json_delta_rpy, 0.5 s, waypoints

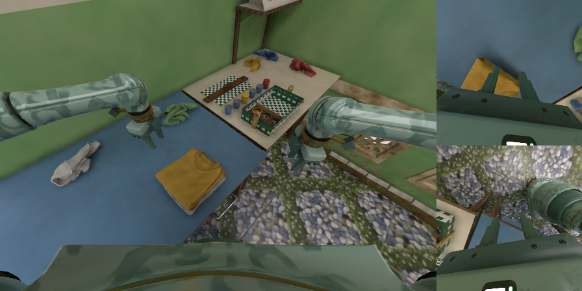R 383 -256 933, -2 0 -100, -100 7 2, 43. L 469 231 938, -2 0 -100, 95 -32 -1, 42. Base. Head 0 54. Camera 138 1 1370, 58 0 -81, 0 -100 0

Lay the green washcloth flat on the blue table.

{"right": {"position": {"x": -0.6, "y": -0.4, "z": 0.2}}, "left": {"position": {"x": -0.6, "y": -0.3, "z": 0.5}}, "base": {"forward": 48.7, "left": -28.8, "turn_left": -1.6}}
